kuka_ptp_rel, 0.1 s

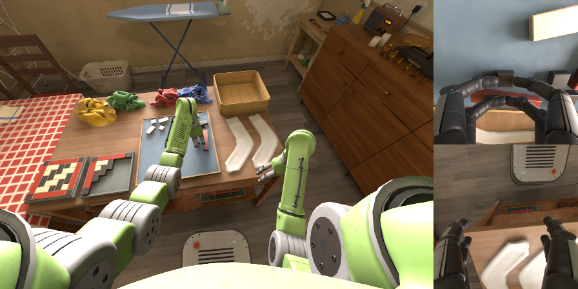R joints 18 -39 64 90 65 -154 -42, 359 -286 71, 0 0 -100, 0 100 0, 126, tips 18 -74 147, 18 74 147, -18 74 147, -18 -74 147. L joints -13 29 14 58 146 121 -19, 605 47 21, 3 -14 -99, 99 14 1, 20, tips 18 17 131, 18 -19 131, -18 -6 131, -18 6 131. Torso joints 688. Base. Camera 103 -6 741, 55 -4 -84, -8 -100 0

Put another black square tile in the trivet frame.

R: PTP_REL {A1 0.01, A2 -0.06, A3 0.01, A4 0.06, A5 0.00, A6 0.00, A7 -0.01}
L: PTP_REL {A1 0.07, A2 -0.69, A3 1.26, A4 0.85, A5 -1.28, A6 2.20, A7 -1.20}
L: GRIP(4.7)
L: SET_thumb({thumb_x 0.0, thumb_y -2.5, thumb_z -0.6})
L: SET_index({index_x 0.0, index_y 1.8, index_z -0.3})
L: SET_middle({middle_x 0.0, middle_y 1.4, middle_z -0.3})
L: SET_ring({ring_x 0.0, ring_y -2.2, ring_z -0.3})
